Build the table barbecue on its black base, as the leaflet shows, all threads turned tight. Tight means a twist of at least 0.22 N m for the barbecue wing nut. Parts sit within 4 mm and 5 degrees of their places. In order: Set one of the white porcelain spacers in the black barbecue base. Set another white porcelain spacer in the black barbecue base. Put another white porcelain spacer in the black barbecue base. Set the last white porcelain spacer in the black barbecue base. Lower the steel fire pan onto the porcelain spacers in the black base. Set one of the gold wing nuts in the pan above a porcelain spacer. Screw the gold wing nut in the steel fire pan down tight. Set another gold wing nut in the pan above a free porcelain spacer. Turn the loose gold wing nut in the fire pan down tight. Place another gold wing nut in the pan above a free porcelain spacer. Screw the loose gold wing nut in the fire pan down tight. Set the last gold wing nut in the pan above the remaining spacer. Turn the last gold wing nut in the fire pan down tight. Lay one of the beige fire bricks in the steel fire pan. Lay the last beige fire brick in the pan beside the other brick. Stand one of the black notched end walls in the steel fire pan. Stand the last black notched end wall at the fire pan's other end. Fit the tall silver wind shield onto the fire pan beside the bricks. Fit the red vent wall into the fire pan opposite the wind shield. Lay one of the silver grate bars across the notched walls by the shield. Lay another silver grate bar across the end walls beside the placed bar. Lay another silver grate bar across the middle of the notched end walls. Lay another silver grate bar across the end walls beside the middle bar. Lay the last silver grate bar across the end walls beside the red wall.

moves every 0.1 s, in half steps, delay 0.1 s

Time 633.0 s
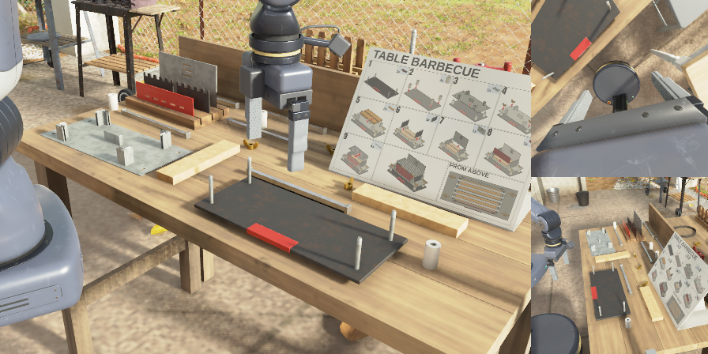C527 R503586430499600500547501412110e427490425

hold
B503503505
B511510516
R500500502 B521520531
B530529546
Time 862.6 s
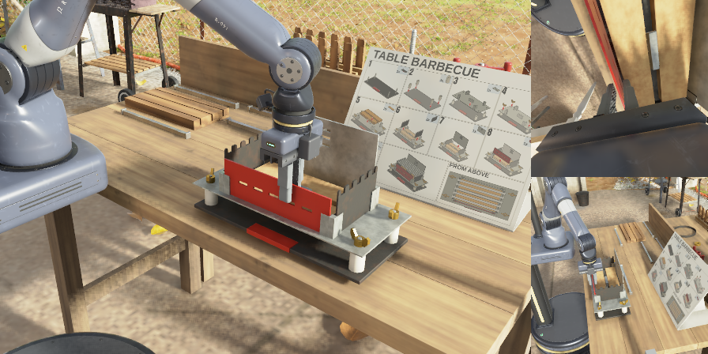C527 R511623464499600501563500577016e448511483

hold
hold
R500474502
R500448502
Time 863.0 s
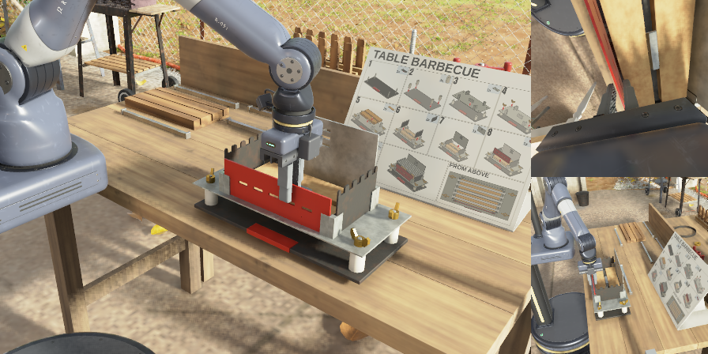C527 R511623464499600501564500577016e448511483

R499434504
R502430513498500500508
R511428537495500503500
R520430563493500505500
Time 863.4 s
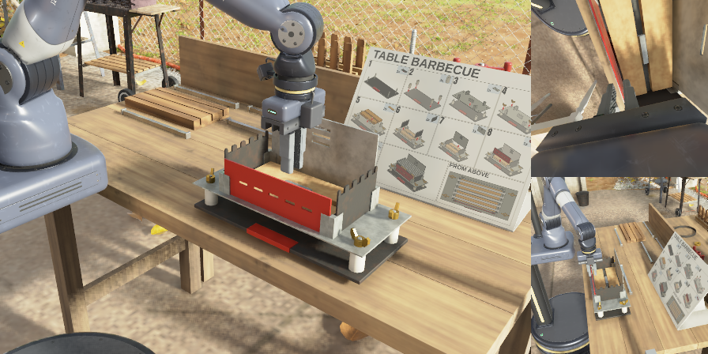C527 R512608466499600500564500577020e442506485

R529438583493500507500
R533446594492500509500
R535460603490500510500
R537474605490500508500
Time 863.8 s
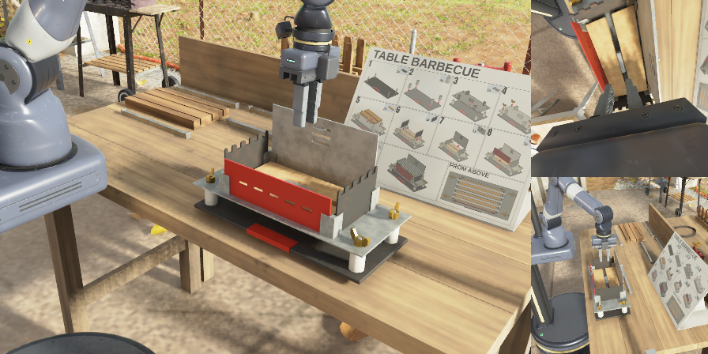C527 R518596482495600495563508577024e443505495

R534492596490500508500
R528510585493500507500
R523530570495500505500
R519546557495500505500
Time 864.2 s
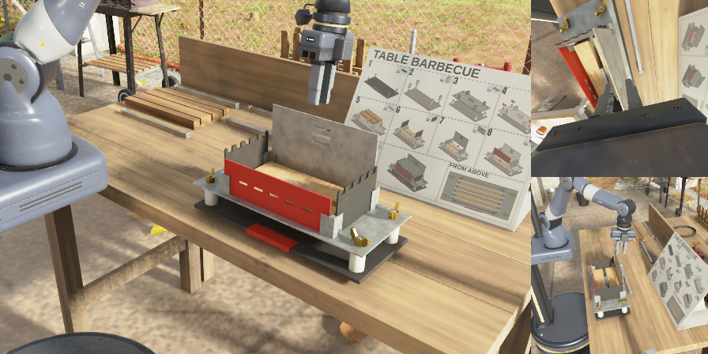C527 R526595506488598486562518576024e450511505

R512566541495500503500
R509584528498500502500
R503598515
R501608504
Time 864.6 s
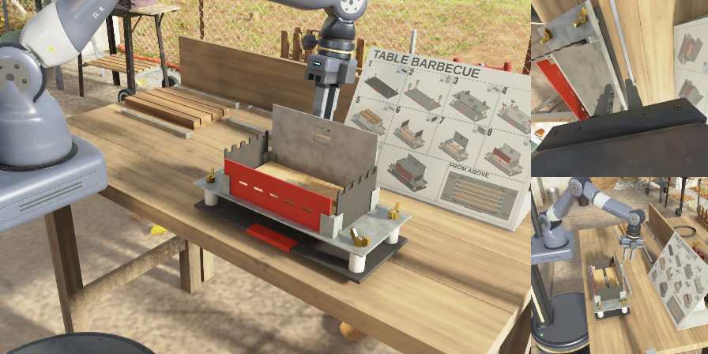C527 R528611514485597483562522575024e458520511

R498608500
R496602499
R496574499
R498548498
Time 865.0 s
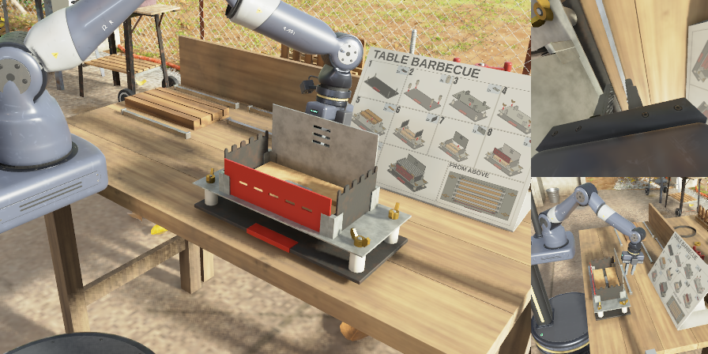C527 R528634514485597484562522575024e465530513

R498522498
hold
hold
hold
R495520495
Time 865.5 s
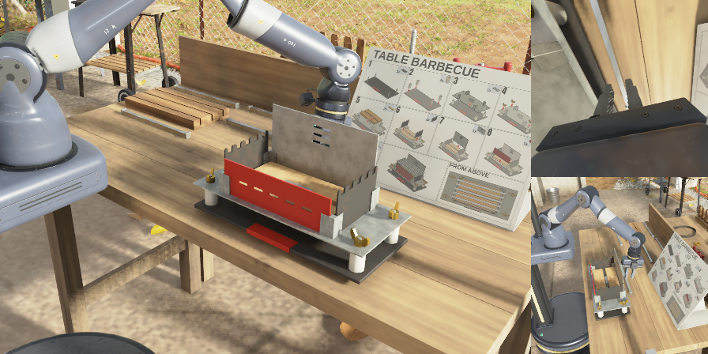C527 R528639514485598484562522575024e467533513

R492542490
R490550490
R493540493
R495524495
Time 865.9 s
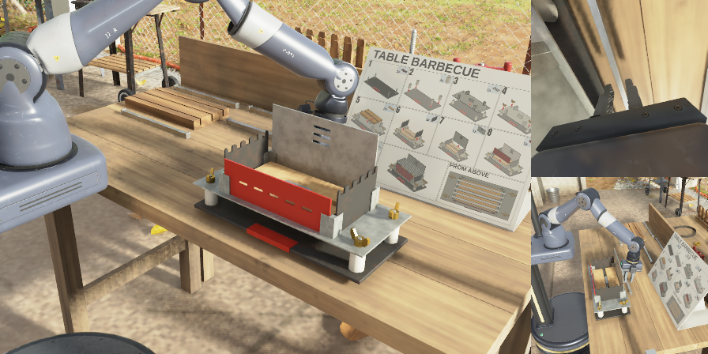C527 R527646513485598484562522575024e469537512

hold
hold
R498498500498500500476
hold
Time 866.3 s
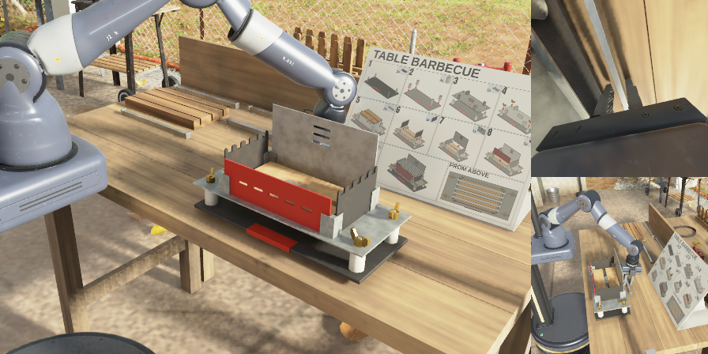C527 R526649512485598484562522575024e469538512

hold
hold
hold
hold
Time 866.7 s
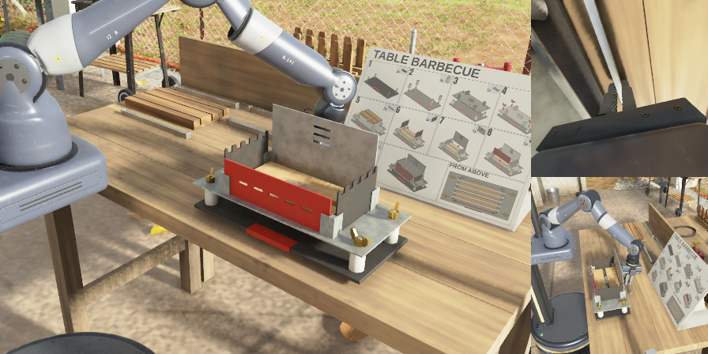C527 R527649512486597483562522575011e469538513

R498478500
R500452502
R500428502
R498418500
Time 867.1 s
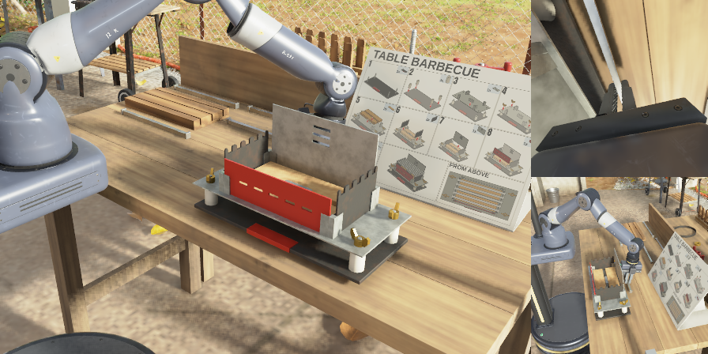C527 R527646512485597483562523575011e468535513

R500408500
R500404500
R498396500
R498390498502500500500
